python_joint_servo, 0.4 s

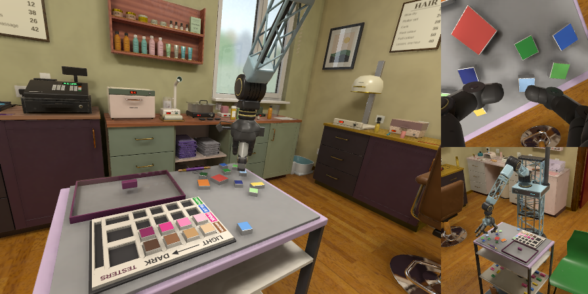R joints -13 53 -21 91 26 40 25, 794 -31 52, 1 -1 -100, 70 -71 2, 28, tips 0 -26 158, 30 122 159, 0 24 160, -30 125 157. Torso joints 547. Base. Camera 301 490 329, 73 -62 -28, -62 -78 8
arm.servo_j([-0.218, 0.931, -0.374, 1.590, 0.449, 0.699, 0.432])
arm.gripper.move(0.028)
arm.move_thumb(0.000, -0.026, 0.158)
arm.move_index(0.030, 0.122, 0.159)
arm.move_middle(0.000, 0.024, 0.160)
arm.move_ring(-0.030, 0.125, 0.157)
torso.move(0.547)
base.move(0.000, 0.000, 0.000)

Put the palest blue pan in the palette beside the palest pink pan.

arm.servo_j([-0.170, 0.946, -0.349, 1.562, 0.425, 0.702, 0.342])
arm.move_index(0.030, 0.125, 0.157)
arm.move_ring(-0.030, 0.124, 0.157)
